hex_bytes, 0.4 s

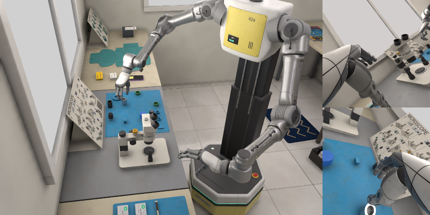R -232 1023 1528, 0 100 -1, -52 0 -86, 53, tips 13 16 134, 25 85 135, 7 85 136, -11 44 71. L 139 963 893, -69 67 27, 62 74 -25, 104, tips 9 10 133, 25 -112 135, 6 -113 135, -11 -113 131. Base. Camera 1891, 0 59 81, 100 -1 0

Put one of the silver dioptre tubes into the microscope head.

63B6499A67F87F880D7D5800800800800800800800800800800800800800800800800800800000800800800800800800800800800800800800800800800
